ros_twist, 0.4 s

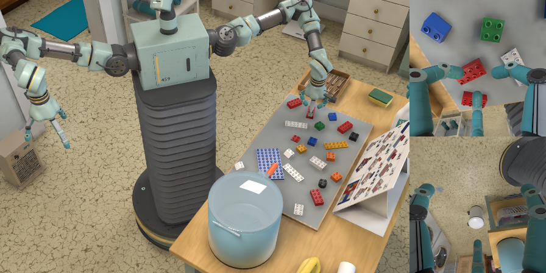R 321 -477 340, 0 0 -100, 0 100 0, 142, tips 0 -82 147, 71 41 147, -71 41 147. L 208 572 60, 0 0 -100, 83 -56 0, 48, tips 0 32 133, 27 -16 133, -27 -17 133. Base. Camera 1474 -262 1426, -66 18 -73, 28 96 -1

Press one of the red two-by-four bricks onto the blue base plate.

right_twist: {linear: {x: 0.000, y: 0.000, z: 0.000}, angular: {x: 0.00, y: 0.00, z: 0.00}}
right_gripper: {position: 0.142}
right_thumb: {thumb_x: 0.000, thumb_y: 0.000, thumb_z: 0.000}
right_index: {index_x: 0.000, index_y: 0.000, index_z: 0.000}
right_middle: {middle_x: 0.000, middle_y: 0.000, middle_z: 0.000}
left_twist: {linear: {x: -0.005, y: 0.000, z: -0.081}, angular: {x: 0.00, y: 0.00, z: 0.00}}
left_gripper: {position: 0.048}
left_thumb: {thumb_x: 0.000, thumb_y: 0.000, thumb_z: 0.000}
left_index: {index_x: 0.000, index_y: 0.000, index_z: 0.000}
left_middle: {middle_x: 0.000, middle_y: 0.000, middle_z: 0.000}
cmd_vel: {linear: {x: 0.000, y: 0.000}, angular: {z: 0.000}}
